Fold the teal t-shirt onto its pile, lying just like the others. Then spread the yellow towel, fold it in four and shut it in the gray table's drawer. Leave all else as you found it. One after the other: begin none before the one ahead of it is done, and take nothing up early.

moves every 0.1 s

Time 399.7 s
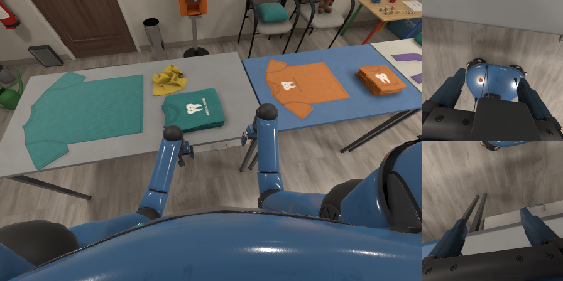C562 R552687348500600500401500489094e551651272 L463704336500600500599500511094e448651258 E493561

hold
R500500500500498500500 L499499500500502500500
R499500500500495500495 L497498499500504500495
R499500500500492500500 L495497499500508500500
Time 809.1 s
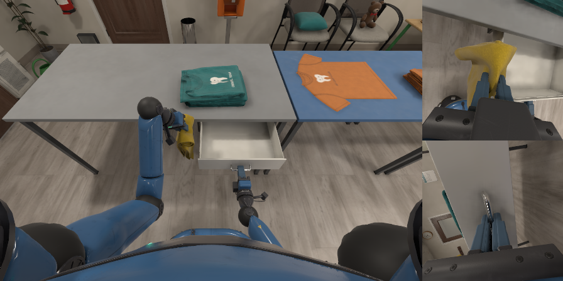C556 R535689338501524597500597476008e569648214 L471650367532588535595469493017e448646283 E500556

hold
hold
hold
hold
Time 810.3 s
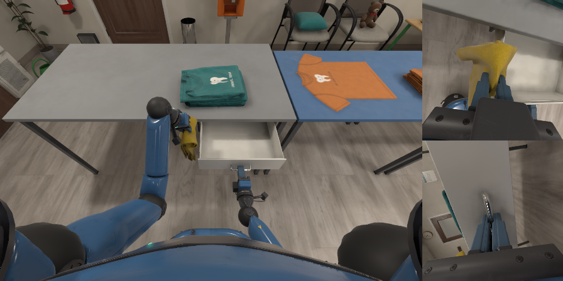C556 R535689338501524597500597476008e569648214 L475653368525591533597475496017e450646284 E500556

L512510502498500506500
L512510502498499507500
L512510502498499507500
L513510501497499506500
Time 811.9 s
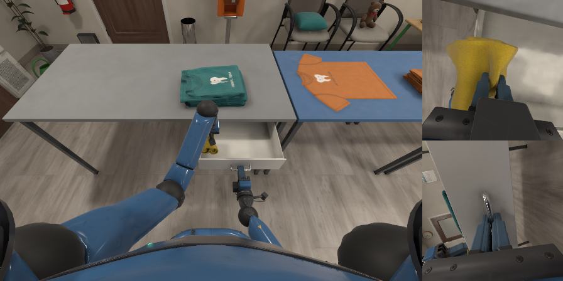C556 R535689338501524597500597476008e569648214 L498673370501599517600499499016e466640291 E500556

L511512500498500501500
L512512500
L513512500499500500500
L513512500
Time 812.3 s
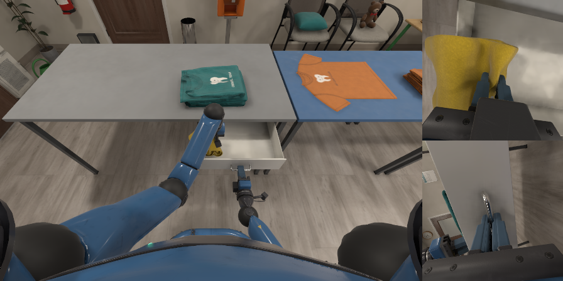C556 R535689338501524597500597476008e569648214 L504678370500599514600500500016e468638292 E500556

L513511500
L513511500
L513510501
L514509501
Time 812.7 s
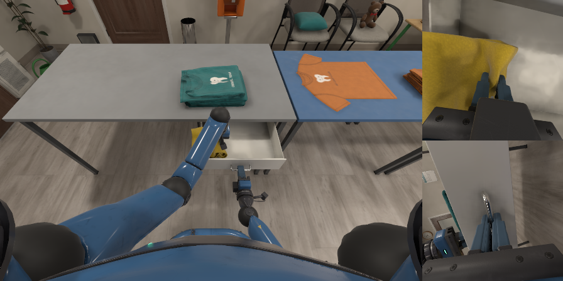C556 R535689338501524597500597476008e569648214 L510683371500599514600500500016e471637293 E500556

L515507500
L516505499
L517503499
L518503500
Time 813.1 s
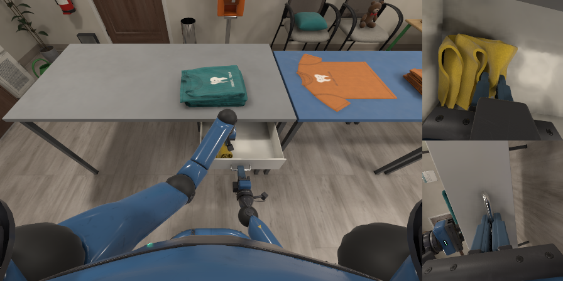C556 R535689338501524597500597476008e569648214 L518686371500599514600500499016e475635294 E500556

L517503500
L517502500
L518501499
L517501499
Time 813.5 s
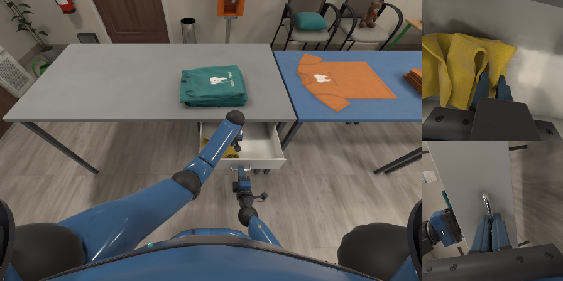C556 R535689338501524597500597476008e569648214 L525687371500599514600500499016e479631296 E500556

L518500500
L518499500
L517499500501500500500
L518500499
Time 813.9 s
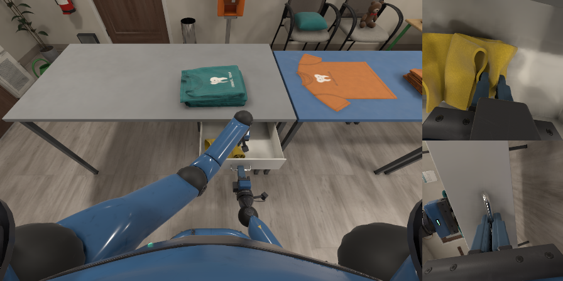C556 R535689338501524597500597476008e569648214 L533688370500599515600500500016e484627298 E500556

L518499499501500500500
L516499499
L514500500
L511499500
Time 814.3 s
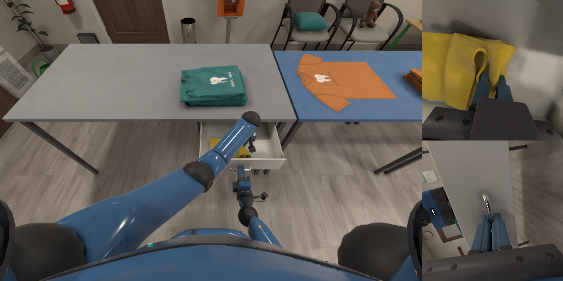C556 R535689338501524597500597476008e569648214 L540688370500599516600500500016e489623300 E500556

L508499500
hold
hold
hold
hold
